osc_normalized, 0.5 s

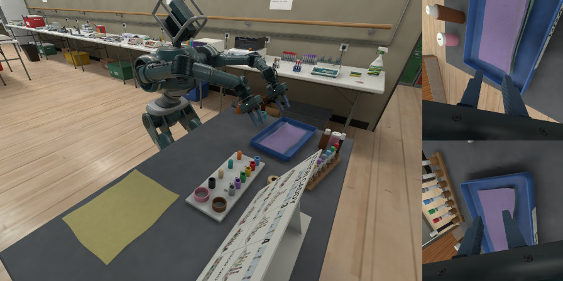R 572 28 855, 63 1 -77, -77 0 -63, 30. L 576 283 856, 64 0 -77, -77 0 -64, 30. Base. Camera 999 -798 1333, -56 62 -55, 74 67 1

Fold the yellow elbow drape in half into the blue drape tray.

[0.000, 0.000, 0.000, 0.000, 0.000, 0.000, 0.45, 0.000, 0.000, 0.000, 0.000, 0.000, 0.000, 0.46, 0.027, -0.286, 0.000]
